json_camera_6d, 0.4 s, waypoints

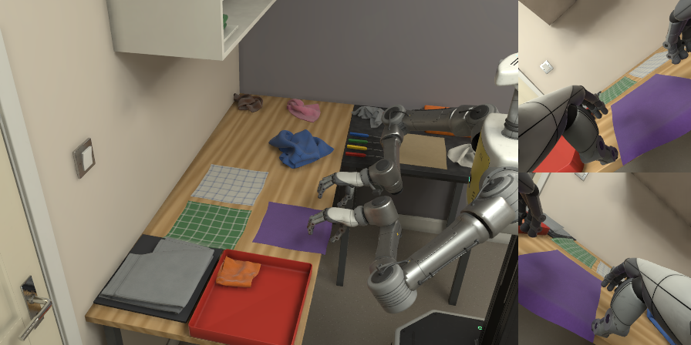R 267 100 1959, -41 72 56, -88 -48 -4, 63, tips 12 11 134, 25 91 136, 7 91 136, -11 92 132. L 217 206 1788, -41 72 56, 88 48 4, 64, tips 12 -11 134, 25 -91 135, 7 -91 135, -11 -92 132. Base. Camera 1195, 0 -85 -53
{"right": {"position": [0.267, 0.100, 1.959], "rotation": [-0.243, 0.510, -0.825, -0.877, -0.479, -0.037], "gripper": 0.063, "thumb": [0.012, 0.011, 0.134], "index": [0.025, 0.091, 0.136], "middle": [0.007, 0.091, 0.136], "ring": [-0.011, 0.092, 0.132]}, "left": {"position": [0.217, 0.206, 1.788], "rotation": [0.241, -0.510, 0.826, 0.879, 0.476, 0.037], "gripper": 0.064, "thumb": [0.012, -0.011, 0.134], "index": [0.025, -0.091, 0.135], "middle": [0.007, -0.091, 0.135], "ring": [-0.011, -0.092, 0.132]}, "base": [0.000, 0.000, 0.000]}

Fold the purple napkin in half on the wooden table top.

{"right": {"position": [0.288, 0.120, 1.986], "rotation": [-0.243, 0.509, -0.826, -0.725, -0.661, -0.194], "gripper": 0.063, "thumb": [0.012, 0.011, 0.134], "index": [0.024, 0.091, 0.136], "middle": [0.007, 0.091, 0.135], "ring": [-0.011, 0.092, 0.132]}, "left": {"position": [0.234, 0.236, 1.800], "rotation": [0.240, -0.510, 0.826, 0.727, 0.658, 0.195], "gripper": 0.064, "thumb": [0.012, -0.010, 0.134], "index": [0.025, -0.091, 0.135], "middle": [0.007, -0.091, 0.135], "ring": [-0.011, -0.092, 0.132]}, "base": [0.000, 0.000, 0.000]}
